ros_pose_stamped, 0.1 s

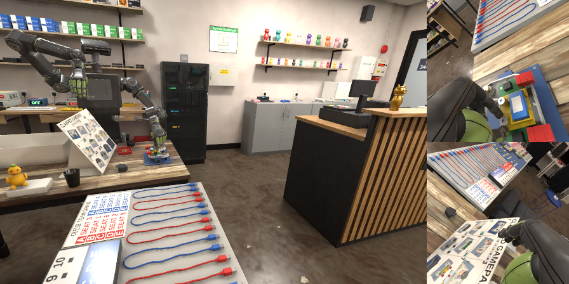R 424 -44 1107, 0 0 -100, 100 0 0, 96, tips 15 -12 123, 21 106 124, 4 106 125, -13 107 122, -28 104 102. L 562 313 805, -1 -1 -100, -97 -22 1, 3, tips 14 -35 124, 16 -61 124, 7 -43 68, -9 -40 60, -21 -40 55. Base. Camera 1747 138 1244, -86 40 -32, 41 91 4
right_pose: {position: {x: 0.4240, y: -0.0440, z: 1.1066}, orientation: {x: 0.707, y: 0.707, z: -0.001, w: 0.000}}
right_gripper: {position: 0.0960}
right_thumb: {thumb_x: 0.0150, thumb_y: -0.0120, thumb_z: 0.1231}
right_index: {index_x: 0.0211, index_y: 0.1056, index_z: 0.1242}
right_middle: {middle_x: 0.0040, middle_y: 0.1063, middle_z: 0.1253}
right_ring: {ring_x: -0.0125, ring_y: 0.1067, ring_z: 0.1216}
right_little: {little_x: -0.0281, little_y: 0.1044, little_z: 0.1022}
left_pose: {position: {x: 0.5620, y: 0.3126, z: 0.8049}, orientation: {x: 0.782, y: -0.624, z: -0.002, w: 0.005}}
left_gripper: {position: 0.0025}
left_thumb: {thumb_x: 0.0143, thumb_y: -0.0347, thumb_z: 0.1240}
left_index: {index_x: 0.0159, index_y: -0.0610, index_z: 0.1242}
left_middle: {middle_x: 0.0067, middle_y: -0.0434, middle_z: 0.0680}
left_ring: {ring_x: -0.0094, ring_y: -0.0401, ring_z: 0.0601}
left_little: {little_x: -0.0214, little_y: -0.0399, little_z: 0.0546}
base: {forward: 0.0000, left: 0.0000, turn_left: 0.000}

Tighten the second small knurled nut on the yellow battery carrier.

right_pose: {position: {x: 0.4243, y: -0.0448, z: 1.1064}, orientation: {x: 0.707, y: 0.707, z: -0.001, w: 0.000}}
left_pose: {position: {x: 0.5617, y: 0.3102, z: 0.8055}, orientation: {x: 0.813, y: -0.582, z: -0.006, w: 0.001}}
left_gripper: {position: 0.0000}
left_thumb: {thumb_x: 0.0153, thumb_y: -0.0427, thumb_z: 0.1220}
left_index: {index_x: 0.0159, index_y: -0.0570, index_z: 0.1232}
left_middle: {middle_x: 0.0067, middle_y: -0.0434, middle_z: 0.0720}
left_ring: {ring_x: -0.0104, ring_y: -0.0401, ring_z: 0.0641}
left_little: {little_x: -0.0214, little_y: -0.0389, little_z: 0.0576}
